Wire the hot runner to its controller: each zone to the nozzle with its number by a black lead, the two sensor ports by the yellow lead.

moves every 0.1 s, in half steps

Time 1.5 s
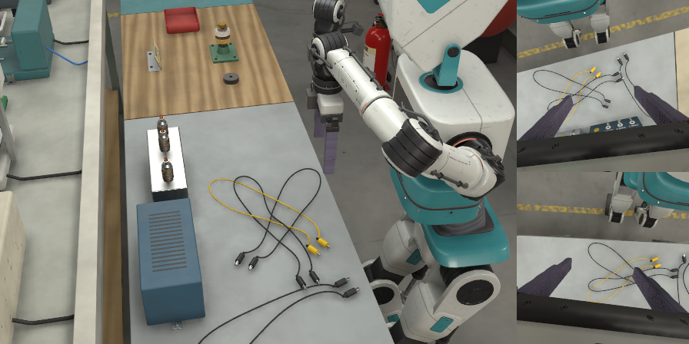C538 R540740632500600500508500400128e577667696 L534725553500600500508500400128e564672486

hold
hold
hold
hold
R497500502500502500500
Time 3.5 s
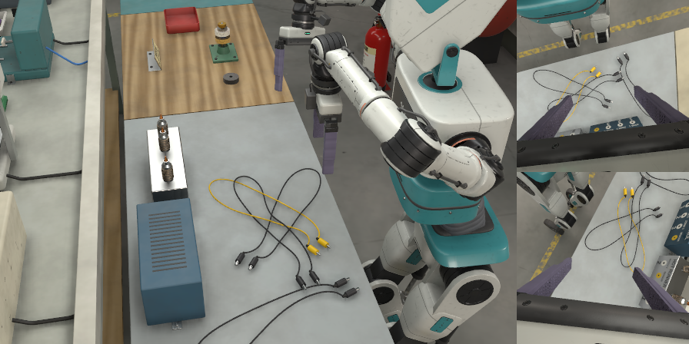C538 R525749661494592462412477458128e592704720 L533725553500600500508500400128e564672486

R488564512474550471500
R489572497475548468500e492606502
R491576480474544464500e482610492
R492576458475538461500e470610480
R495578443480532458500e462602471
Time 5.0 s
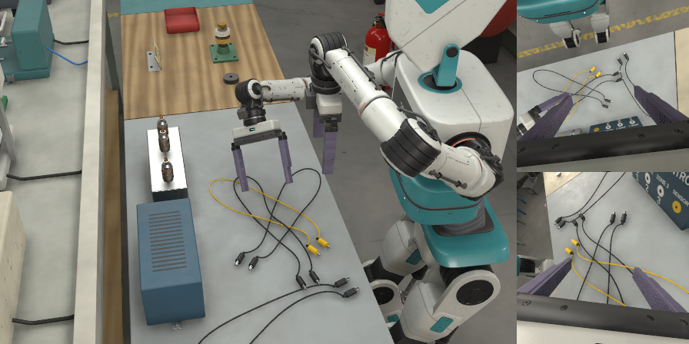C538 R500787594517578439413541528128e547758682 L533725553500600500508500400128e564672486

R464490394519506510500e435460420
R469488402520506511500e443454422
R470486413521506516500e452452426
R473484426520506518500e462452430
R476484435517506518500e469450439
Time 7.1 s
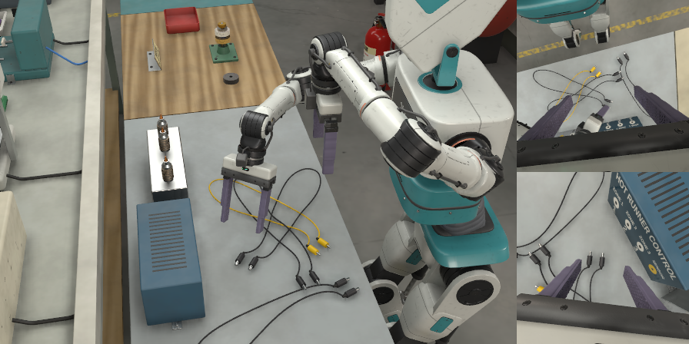C538 R484785555486594469410500543086e527734643 L533725553500600500508500400128e564672486

R493552488501498502460
R493556488501498502460
R496554489500496500475
R496552493
R498550497
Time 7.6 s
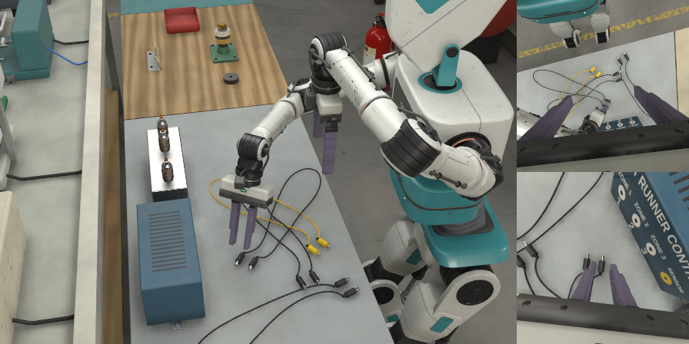C538 R483800553486594469409500541029e528740639 L533725553500600500508500400128e564672486

R499546498
R499536498
R500530500
R500524500
R500518500
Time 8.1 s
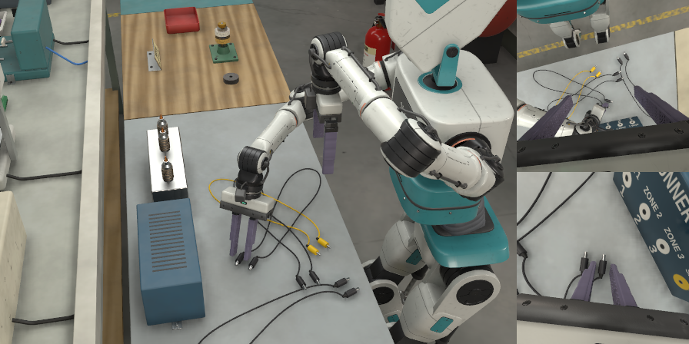C538 R483809552486594469409500541029e530744638 L533725553500600500508500400128e564672486

R500514500500500500471
hold
R500502500
hold
hold
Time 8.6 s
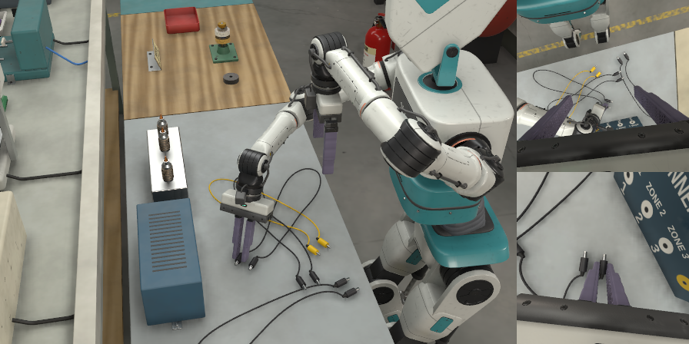C538 R483810552486594469409500541014e530745638 L533725553500600500508500400128e564672486

hold
R500496500 L497504499500498500460
R500474500 L488520500498492501460
R499450505500502500500 L477540500495482503460
R492436526502512499500 L460566498491468505500
R485434550503526498500 L445590497488458507460
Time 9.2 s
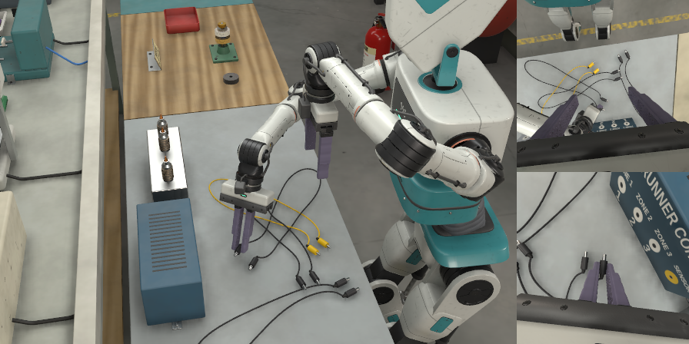C538 R482801555485594470410500544014e529741641 L528734553499600496522497402094e561674488

R477452583502542496500 L438604497487454510460e465514535
R469476606502552496500 L433608497486452513460e463516540
R465492620503558498500 L433608497487450514474e459522545
R463498623503562498500 L432610495488450516500e456530548
R462502622501562502500 L432610495489450518500e455536554
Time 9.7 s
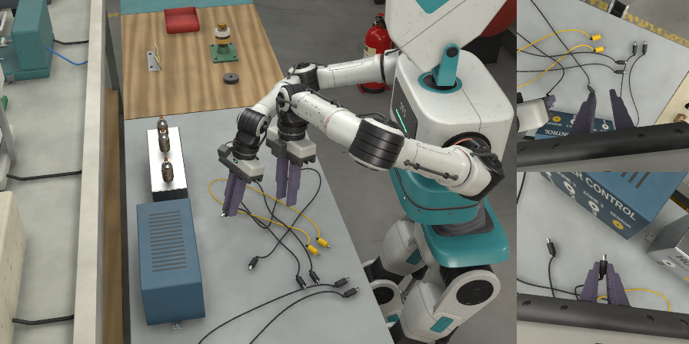C538 R475794583475595482442500581014e529738660 L511763552493598482563490423029e550680500

R459506616499560503500 L433610497490452519500e456542556
R450512601499552503500 L436604498491454521500e459548556
R442518580500544504500 L441596497493458520500e464552553
R445522544500526504500 L454574497496468516500e474542543
R452522514499510503500 L469548499497478511500
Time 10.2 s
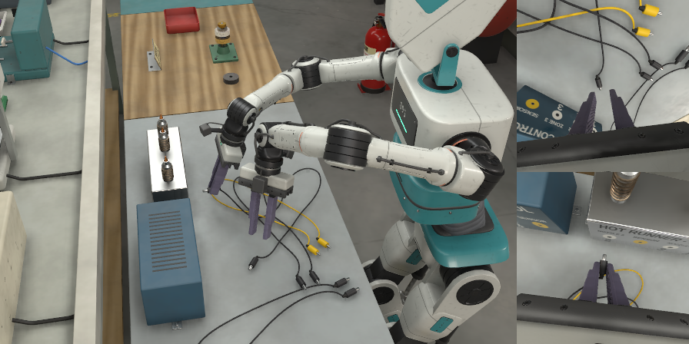C538 R461798607467594494482500598014e532739669 L495790551487595470589498455029e540692515

R474514499 L484522500498490508500
hold
L500500500500500500500
hold
L500500500
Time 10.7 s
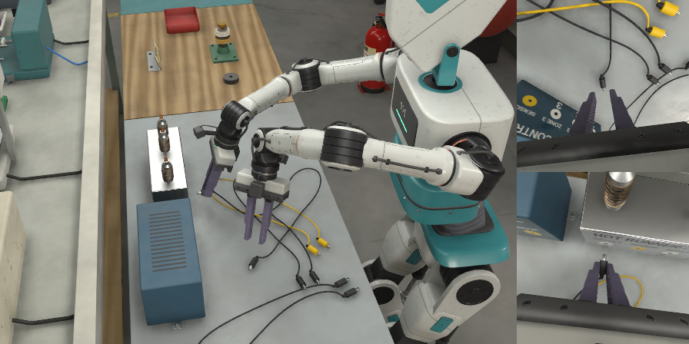C538 R458799607466594494483500598014e531739666 L493793551486594468591500459029e539695517

R497500499
R486500496
R475500493
R474500492
R476498495
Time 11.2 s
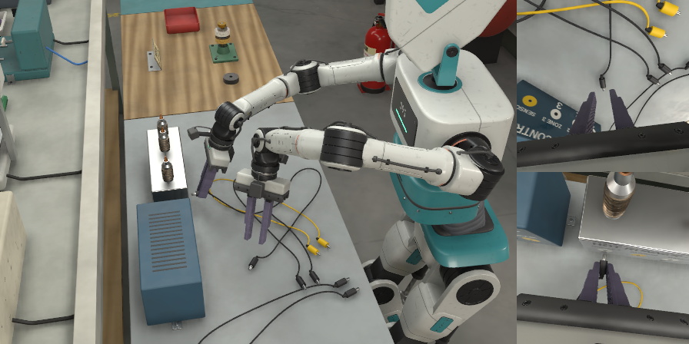C538 R454800606467594494483500598014e530739663 L493793551486594469591500459029e539694517

R479498496
R482500497
R481500495
R475500496
R472500496
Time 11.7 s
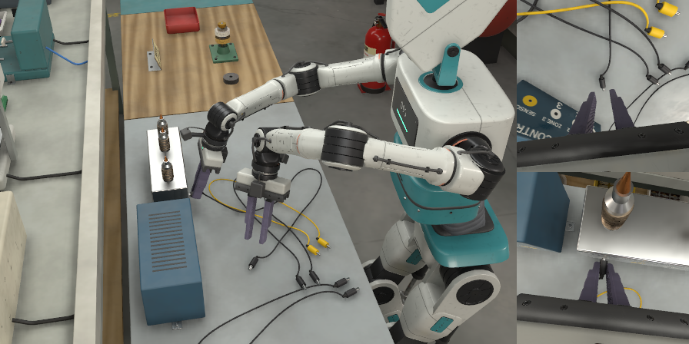C538 R450800605468595494483500598014e529737658 L493792551486594469591500459029e539694517

R466500494
R472500496
hold
R487500498
R498500501
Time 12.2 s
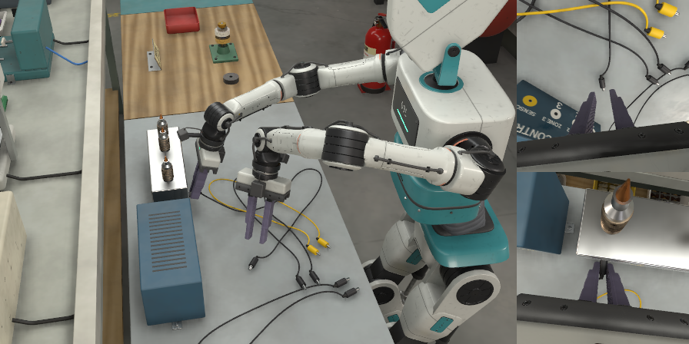C538 R449800605469595495483500598014e528737656 L493792551486594469591500459029e539694517

R500500500
R500498500
hold
hold
R497498499501500502515 L499524494
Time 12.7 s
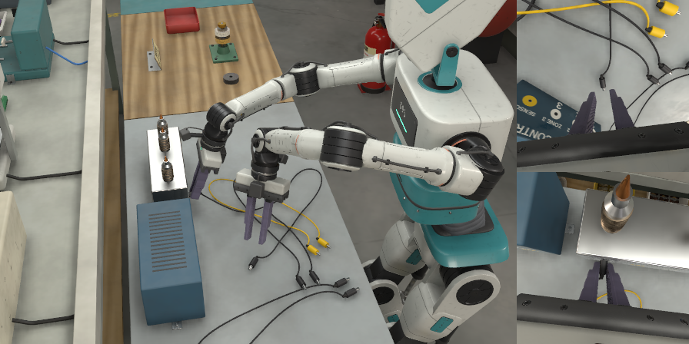C538 R449800605467594494483500598014e529738658 L493793551486594469591500459029e539694517

R495498499 L498548489e491536489
R493498500 L496564486501500502500e487552486
R496500500 L496568489
L498556492
L499538498500500500471e495534499
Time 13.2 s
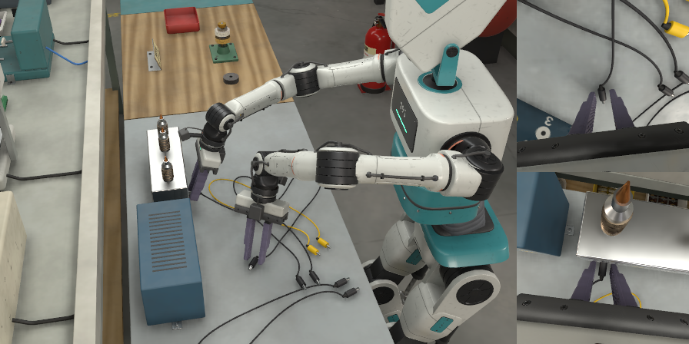C538 R448800605466594495483499598029e529737657 L492809548486594469591500459029e537705515

L500518500
L500506500
hold
hold
hold
R502496499 L500496500
